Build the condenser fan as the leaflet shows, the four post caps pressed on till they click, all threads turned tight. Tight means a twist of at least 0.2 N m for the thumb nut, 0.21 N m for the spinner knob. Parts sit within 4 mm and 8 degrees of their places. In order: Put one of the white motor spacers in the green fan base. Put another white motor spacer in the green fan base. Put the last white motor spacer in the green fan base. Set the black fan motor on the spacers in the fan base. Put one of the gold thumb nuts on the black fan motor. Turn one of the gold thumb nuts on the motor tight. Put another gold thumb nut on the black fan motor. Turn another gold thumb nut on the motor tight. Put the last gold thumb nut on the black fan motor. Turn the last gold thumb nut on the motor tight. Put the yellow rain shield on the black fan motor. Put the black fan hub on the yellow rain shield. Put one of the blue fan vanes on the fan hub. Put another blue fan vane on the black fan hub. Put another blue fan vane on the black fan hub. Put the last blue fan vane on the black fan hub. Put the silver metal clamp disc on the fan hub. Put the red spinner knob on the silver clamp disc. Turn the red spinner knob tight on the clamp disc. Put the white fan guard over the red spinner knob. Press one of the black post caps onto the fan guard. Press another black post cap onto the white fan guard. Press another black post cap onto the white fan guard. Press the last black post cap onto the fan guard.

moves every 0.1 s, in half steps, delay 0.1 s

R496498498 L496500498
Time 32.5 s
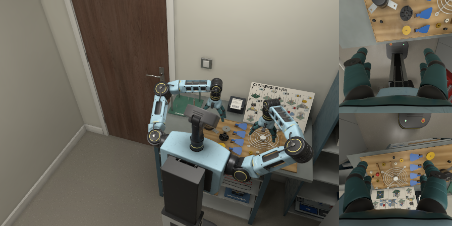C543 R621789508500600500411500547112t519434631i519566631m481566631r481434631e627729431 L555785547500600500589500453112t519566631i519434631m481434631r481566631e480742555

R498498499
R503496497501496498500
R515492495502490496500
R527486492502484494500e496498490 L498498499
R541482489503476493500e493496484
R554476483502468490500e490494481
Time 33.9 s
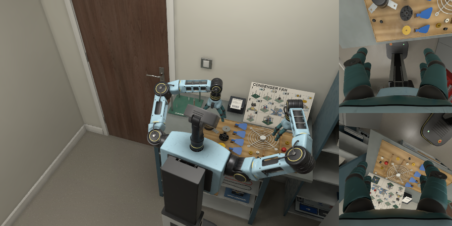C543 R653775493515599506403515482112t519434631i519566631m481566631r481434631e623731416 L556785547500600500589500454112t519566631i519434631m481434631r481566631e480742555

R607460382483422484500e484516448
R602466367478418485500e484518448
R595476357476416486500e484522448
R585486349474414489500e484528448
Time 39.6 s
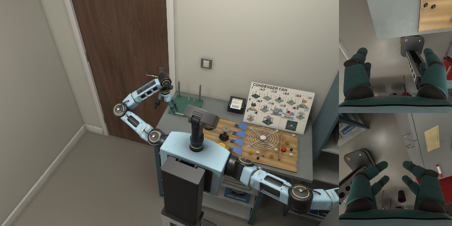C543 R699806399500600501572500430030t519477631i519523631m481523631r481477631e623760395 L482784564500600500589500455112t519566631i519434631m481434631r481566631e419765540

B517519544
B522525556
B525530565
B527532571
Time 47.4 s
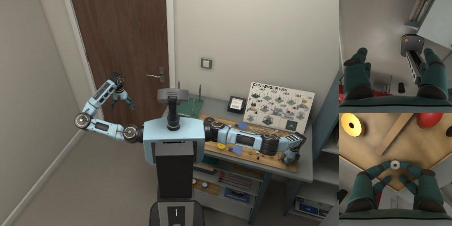C543 R674857509500600500593500538017t519483631i519516631m481516631r481483631e615770473 L414784571500600500600500500112t519566631i519434631m481434631r481566631e370765520

Rm500497500r500504500
Rt500504498i500493497m500495498r500505498
Rt500509497i500486495m500489495r500510496
Rt500512496i500482493m500486493r500513494
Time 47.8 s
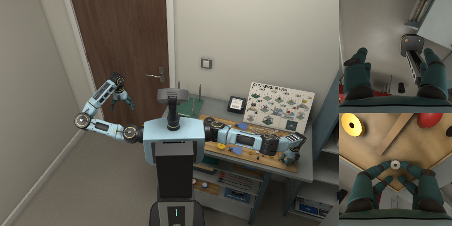C543 R674857509500600500593500538016t519484630i519516630m481512630r481487630e615770473 L414784571500600500600500500112t519566631i519434631m481434631r481566631e370765520

R498494499i500484494m500489495
R498488499r500507497
R499478497
R499468497
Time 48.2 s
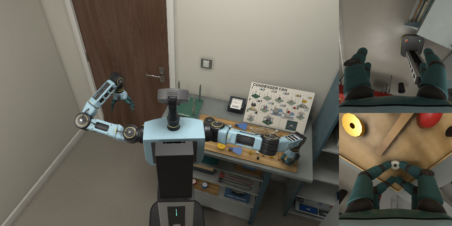C543 R674856509500600500593500538014t519485630i519515630m481505627r481493627e614769472 L414784571500600500600500500112t519566631i519434631m481434631r481566631e370765520

R499458497
R498452499
R498456499
R498464499
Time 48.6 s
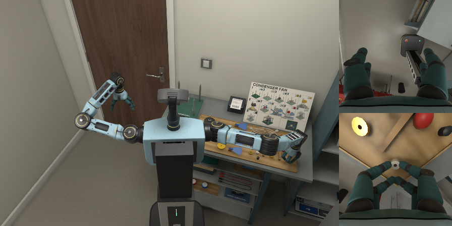C543 R674849509500600500593500538014t519485630i519515630m481505627r481493627e613766471 L414784571500600500600500500112t519566631i519434631m481434631r481566631e370765521

R499478497
R498488499
hold
hold
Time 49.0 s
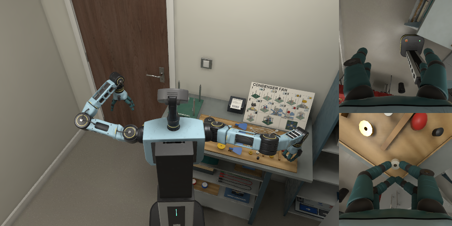C543 R674846508500600500593500538014t519485630i519515630m481505627r481493627e613765470 L414784571500600500600500500112t519566631i519434631m481434631r481566631e370765521

hold
R482494512500504500500
R464488531500506500500
R434482555500510500500e490484487
R413474575500514500500e488480487
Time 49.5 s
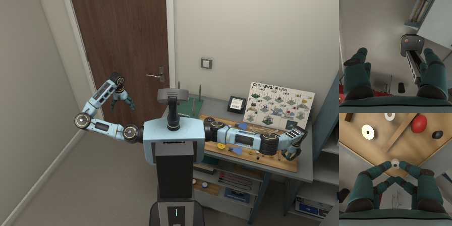C543 R671845511500600500593500536014t519485630i519515630m481505627r481493627e612764469 L415784571500600500600500500112t519566631i519434631m481434631r481566631e370765521

R397470590500518500500e490478492
R388468595499522502500e496480500
R385468598501526503500
R382468599501528503500
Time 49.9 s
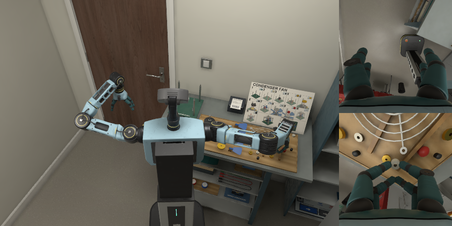C543 R655840526501600500597499526013t519485630i519515630m481505627r481493628e611760469 L414785571500600500600500500112t519566631i519434631m481434631r481566631e370765520

R382468599501528503500
R384468599501530503500
R385468598499530502500
R384468599502532501500e528514553
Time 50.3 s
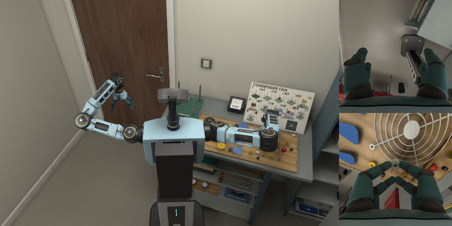C543 R636835542500600500600500510013t519485630i519515630m481505627r481493628e613759474 L414784571500600500600500500112t519566631i519434631m481434631r481566631e370765520

R385468598502534501500e532524565
R386468598502534501500
R387468597502534501500
R387470597501536503500
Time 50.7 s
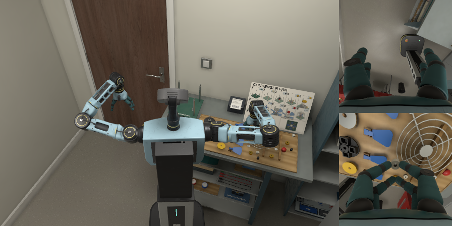C543 R617830559501600500600499491013t519485630i519515630m481505627r481493628e619763486 L414785571500600500600500500112t519566631i519434631m481434631r481566631e370765520

R386470594501536503500
R388470595500536500500
R388468595500536500500
R388468595502538501500
